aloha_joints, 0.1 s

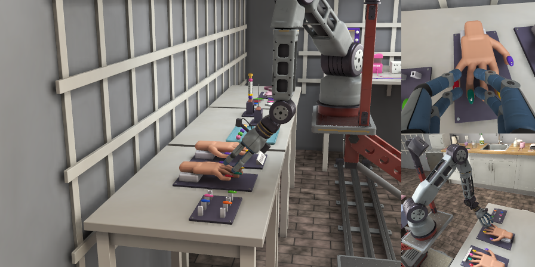R joints -61 49 130 67 -40 88, 587 332 83, 65 -5 -76, -8 -100 0, 20, tips 18 -18 146, 18 17 147, -18 19 147, -18 -18 147. Torso joints 499. Camera 324 1876 606, 23 -94 -26, -97 -23 -2
[-1.066, 0.851, 2.268, 1.169, -0.701, 1.534, 0.16, 0.018, -0.018, 0.146, 0.018, 0.017, 0.147, -0.018, 0.019, 0.147, -0.018, -0.018, 0.147, 0.499]

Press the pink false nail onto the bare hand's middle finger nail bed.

[-1.074, 0.832, 2.218, 1.239, -0.675, 1.432, 0.16, 0.018, -0.018, 0.146, 0.018, 0.018, 0.147, -0.018, 0.019, 0.146, -0.018, -0.018, 0.146, 0.500]
